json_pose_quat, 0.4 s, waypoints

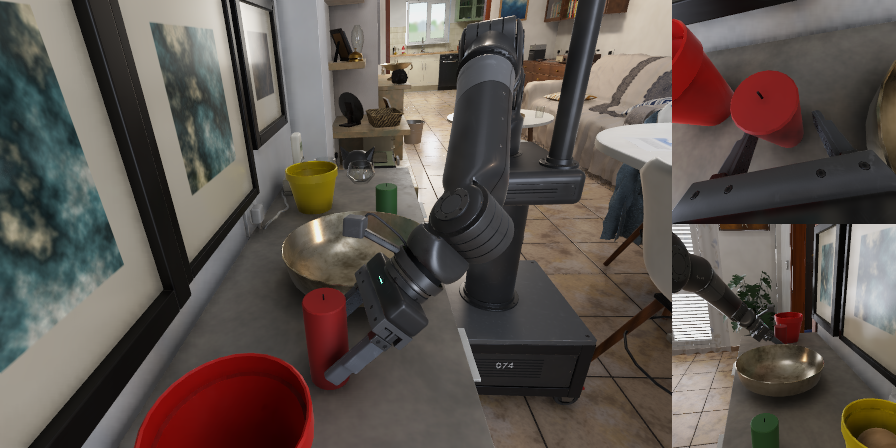R 455 771 788, 72 15 -68, 20 -98 0, 78. Camera 400 1119 1123, 10 -90 -43, -99 -9 -6
{"arm": {"position": [0.455, 0.771, 0.788], "rotation": [0.040, -0.910, -0.095, -0.401], "gripper": 0.078}}

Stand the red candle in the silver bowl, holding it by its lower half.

{"arm": {"position": [0.467, 0.773, 0.770], "rotation": [0.042, -0.909, -0.094, -0.403], "gripper": 0.024}}
